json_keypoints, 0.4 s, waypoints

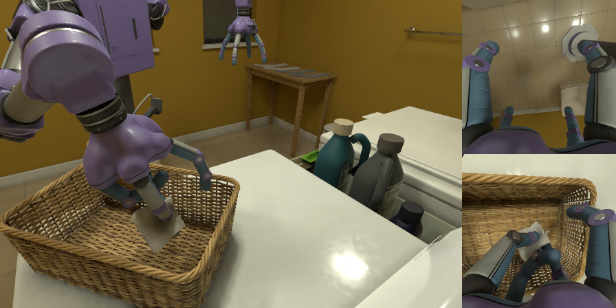R 629 -568 119, 20 23 -95, 75 -66 0, 6, tips 0 -11 179, 84 0 179, 1 14 180, 26 0 114. L 444 406 227, 0 0 -100, 0 -100 0, 195, tips 0 110 179, 110 0 179, 0 -110 179, -110 0 179. Camera 870 -865 427, -31 82 -48, 93 36 1
{"right": {"points": [604.6, -595.5, 233.6, 618.9, -559.1, 119.4, 638.5, -576.3, 119.4], "thumb": [0.0, -11.4, 179.1], "index": [84.5, 0.0, 178.8], "middle": [1.0, 14.2, 180.3], "ring": [25.5, 0.0, 113.7]}, "left": {"points": [443.9, 405.7, 346.5, 443.9, 297.9, 226.6, 444.0, 513.3, 226.4], "thumb": [0.0, 109.8, 178.8], "index": [109.9, 0.0, 178.8], "middle": [0.0, -109.9, 178.8], "ring": [-109.9, -0.1, 178.8]}}

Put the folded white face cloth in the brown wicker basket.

{"right": {"points": [604.2, -595.6, 170.2, 621.2, -561.3, 56.0, 636.3, -574.4, 56.1], "thumb": [0.0, -5.4, 175.9], "index": [84.5, 0.0, 178.7], "middle": [0.3, 4.8, 175.7], "ring": [25.6, 0.0, 113.4]}, "left": {"points": [444.0, 405.6, 346.5, 443.9, 297.8, 226.5, 444.0, 513.2, 226.5]}}
